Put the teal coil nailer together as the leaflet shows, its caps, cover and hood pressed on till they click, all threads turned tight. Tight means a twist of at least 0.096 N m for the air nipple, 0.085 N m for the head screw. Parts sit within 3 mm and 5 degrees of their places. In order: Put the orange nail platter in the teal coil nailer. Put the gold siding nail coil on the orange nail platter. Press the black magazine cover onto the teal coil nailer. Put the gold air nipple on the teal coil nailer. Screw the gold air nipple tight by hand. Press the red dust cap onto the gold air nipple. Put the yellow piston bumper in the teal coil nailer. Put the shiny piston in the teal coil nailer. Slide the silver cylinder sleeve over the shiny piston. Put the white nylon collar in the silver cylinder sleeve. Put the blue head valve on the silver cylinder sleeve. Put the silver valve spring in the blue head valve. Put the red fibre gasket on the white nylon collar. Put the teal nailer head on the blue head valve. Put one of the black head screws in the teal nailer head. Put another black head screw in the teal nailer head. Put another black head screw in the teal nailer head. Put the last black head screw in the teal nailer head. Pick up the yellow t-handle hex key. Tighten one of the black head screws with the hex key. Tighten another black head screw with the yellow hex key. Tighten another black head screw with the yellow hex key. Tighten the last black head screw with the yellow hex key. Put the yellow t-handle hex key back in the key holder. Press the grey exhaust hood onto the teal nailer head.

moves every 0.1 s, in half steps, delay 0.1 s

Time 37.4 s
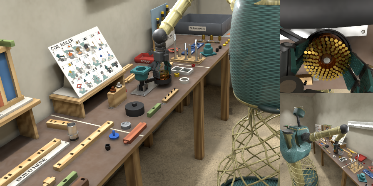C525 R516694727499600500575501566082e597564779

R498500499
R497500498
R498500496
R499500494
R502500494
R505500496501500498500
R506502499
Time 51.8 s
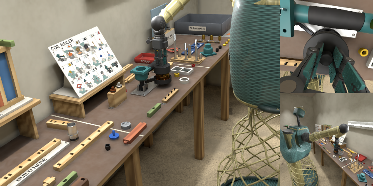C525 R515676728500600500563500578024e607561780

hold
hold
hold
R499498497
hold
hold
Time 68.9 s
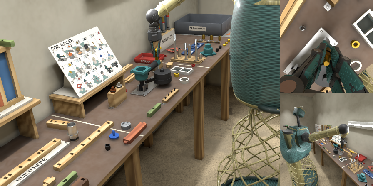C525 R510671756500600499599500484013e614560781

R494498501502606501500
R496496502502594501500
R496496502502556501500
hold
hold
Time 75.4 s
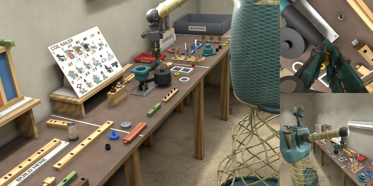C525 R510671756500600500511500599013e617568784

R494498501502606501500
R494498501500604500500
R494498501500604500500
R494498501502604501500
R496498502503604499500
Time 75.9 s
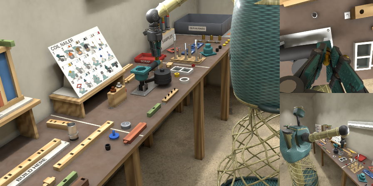C525 R510671756500600499588500548013e616564783

R496498502503606499500
R494498501502606501500e491480492
R494498501502604501500
R496498502502604501500
R496498502503606499500
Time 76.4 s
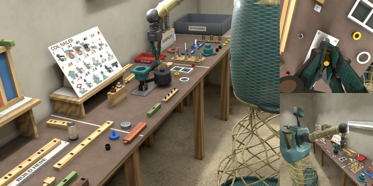C525 R510671756500600500590500456013e613559781

R496498502501592498500
R496498502502554501500
hold
hold
R496498502502500501516
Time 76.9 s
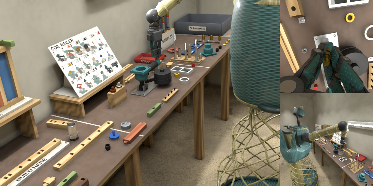C525 R510671756500600500555500417013e611554778

hold
hold
hold
hold
R499498497500470500500
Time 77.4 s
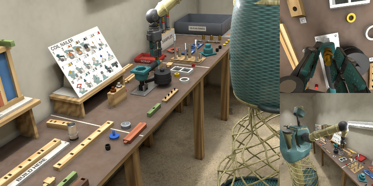C525 R509671756500600500555500417029e611554778

R498500499500428500500e509526511
R500500500500404500500
R502500501500398500500
R501498498500398500500
R499500497500396500500
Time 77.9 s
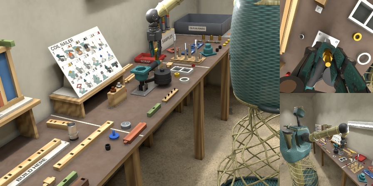C525 R509671756500600500597500474029e613559780

R499500497500396500500
R501500498500398500500
R501500498500398500500
R501498498500396500500
R499498497500396500500
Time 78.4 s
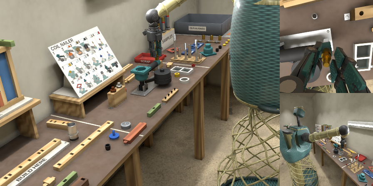C525 R509671756500600500577500564029e615564783

R498498499500398500500
R500500500500398500500
R501500498499396502500
R501500498499396502500
R501498498500398500500
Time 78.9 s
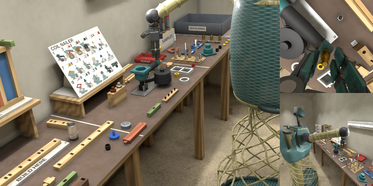C525 R509671756500600500491500600029e617568784

R498498499500398500500
R498498499500396500500
R501500498500396500500
R501500498500398500500
R499500497500398500500
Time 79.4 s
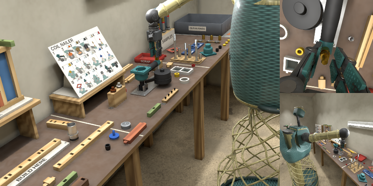C525 R509671756500600500413500550029e618571785

R499498497500396500500
R501498498500398500500
R500498500500398500500
R500498500500396500500
R499500497500396500500
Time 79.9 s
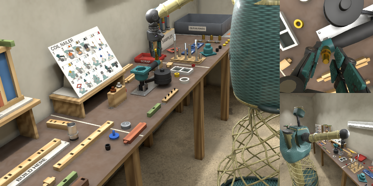C525 R509671756500600500409500458029e618573786

R501500498500398500500
R501500498500418500500
R500498500499456502500
R498498499
hold
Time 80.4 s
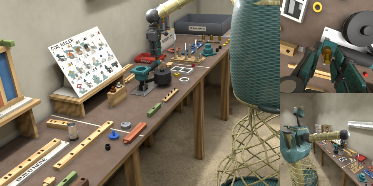C525 R509671756500600500455500410029e619575786

hold
hold
R501498498500500500478
hold
hold
hold
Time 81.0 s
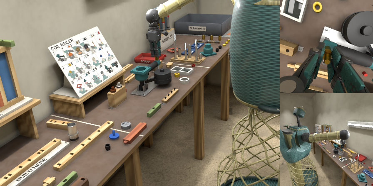C525 R509671756500600499455500411015e619575786

R496498502502504501500
R496498502502538501500
R496498502502578501500
R496498502502600501500
R496498502501604498500
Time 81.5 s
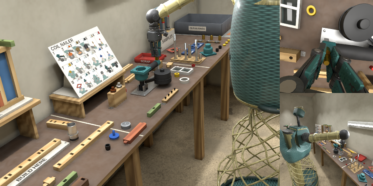C525 R510671756500600500432500426013e619575786

R496498502501604498500e496498499
R494498501502606501500
R496498502502606501500
R496498502502604501500
R494500501502604501500
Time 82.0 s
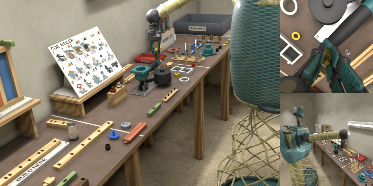C525 R510671756500600499401500513013e619574786

R494500501502604501500
R494498501502606501500
R494498501500606500500
R494498501500606500500
R494498501502604501500
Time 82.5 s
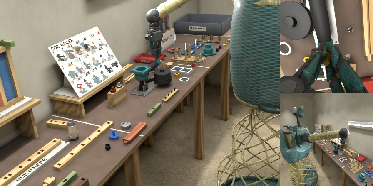C525 R510671756500600500454501589013e618571785

R494498501502604501500
R494498501502604501500
R494498501502604501500
R494498501502604501500
R494498501502606501500
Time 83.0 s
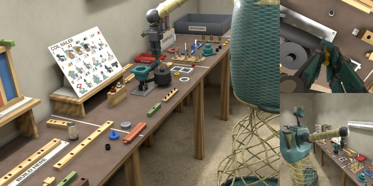C525 R510671756500600500546500589013e617567784

R496498502500606500500
R496498502500604500500
R496498502503604499500e488482492
R494498501503606499500
R494498501500606500500
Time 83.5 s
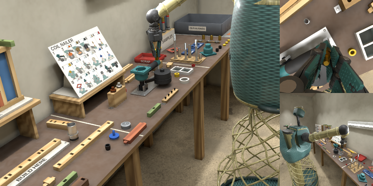C525 R510671756500600500599500514013e615563782

R494498501500604500500
R496498502503604499500
R496498502502604501500
R496498502502578501500
R496498502502538501500
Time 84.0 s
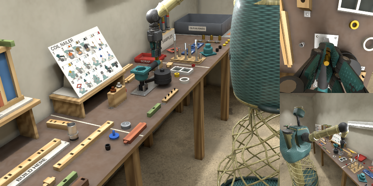C525 R510672756500600500575500434013e612556779

hold
hold
R496498502500500500516
hold
R497500501
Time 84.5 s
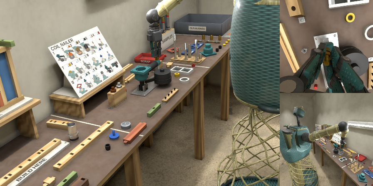C525 R509671756500600500556500417019e611555779

hold
R501498498502490501500
R501498498502454501500
R501500498500418500500
R501500498500400500500e508534513
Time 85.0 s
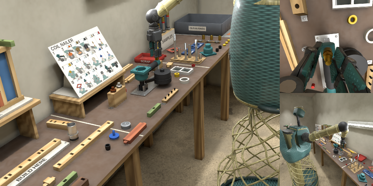C525 R509671756500600500567500426029e612556779

R498500499500396500500
R501500498500396500500
R499498497500396500500
R501498498500398500500
R498500499500398500500
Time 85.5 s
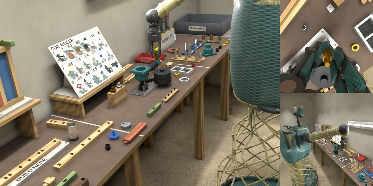C525 R509671756500600500599500511029e614562782

R501500498500396500500
R501498498500396500500
R498498499499398502500
R501500498499398502500
R501500498500396500500
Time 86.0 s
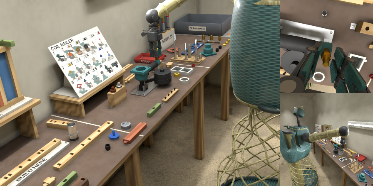C525 R509671756500600500548500588029e616567783

R501498498500396500500
R498498499500398500500
R498500499500398500500
R500500500500396500500
R501500498500396500500
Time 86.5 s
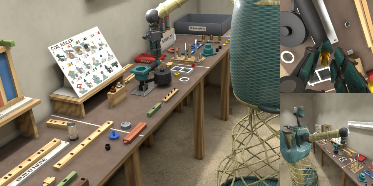C525 R509671756500600500456500590029e617570784

R501498498500398500500
R499498497500398500500
R499498497499398502500
R501500498499396502500
R501500498500396500500
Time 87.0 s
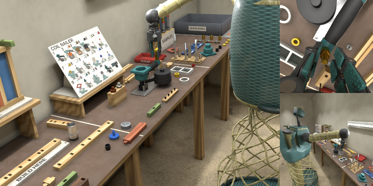C525 R509671756500600500401500516029e618573785

R498498499500398500500
R498498499500398500500
R501500498500396500500
R501500498500400500500
R501498498502432501500
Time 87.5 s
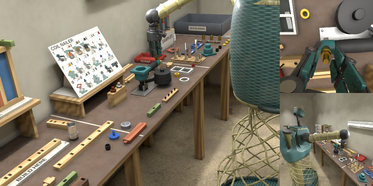C525 R509672756500600500430500428029e619575786

R498498499502472501500
R499498497500494500500
hold
R500498500500500500478
R500498500
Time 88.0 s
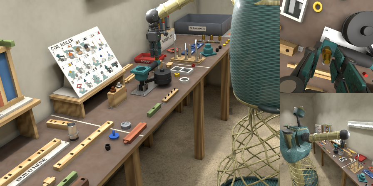C525 R509672756500600500456500410029e619575786

hold
hold
R496498502502504501500
R496498502502536501500
R496498502500576500500
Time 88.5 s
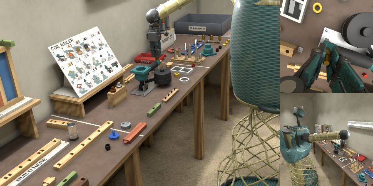C525 R510672756500600500455500411013e619575786

R496498502500600500500
R496498502502606501500
R496498502502606501500e498496499
R496498502502606501500
R496498502502606501500
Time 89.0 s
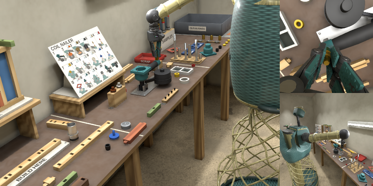C525 R510672756500600500403500474013e619574786

R494498501503606499500
R494498501501606498500
R494498501500608500500
R494498501502608501500
R496498502502606501500e497494498
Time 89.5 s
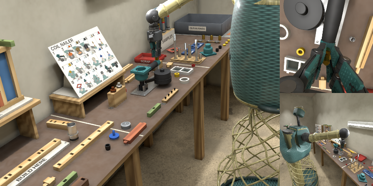C525 R510672756501600500424501565013e618571785

R494498501502606501500
R494498501502606501500
R494498501502606501500
R494498501502606501500
R494498501502606501500
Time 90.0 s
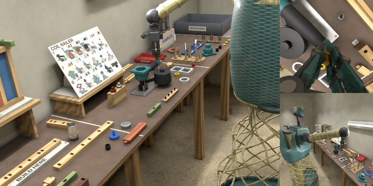C525 R510672756500600500511500599013e617569784

R494498501502606501500
R494498501502608501500
R496498502502608501500e494486494
R496498502502604501500
R496498502502572501500
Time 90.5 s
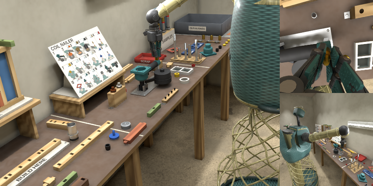C525 R510672756500600500589500546013e616565783

R494498501500532500500
hold
hold
R496498502502502501516
hold
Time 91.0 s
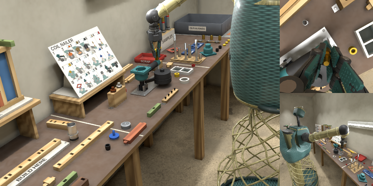C525 R510672756501600499599500517013e615563782

R497500501
hold
hold
hold
R499470497500492500500
